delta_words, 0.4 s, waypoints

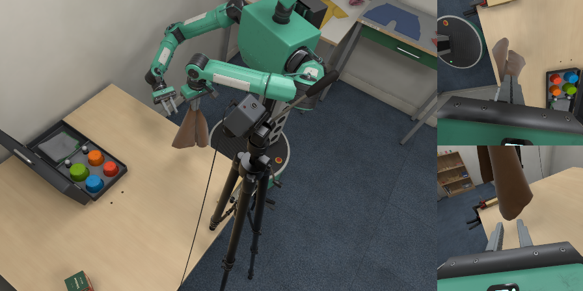R -91 1231 1058, 49 31 -81, -86 0 -52, 26. L 12 1001 898, 0 100 0, -82 0 -57, 2. Base. Camera 1418, 9 81 58, 99 -11 0

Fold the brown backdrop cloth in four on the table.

R up 1 tipaway 0 L right 0 close 2 B500500500
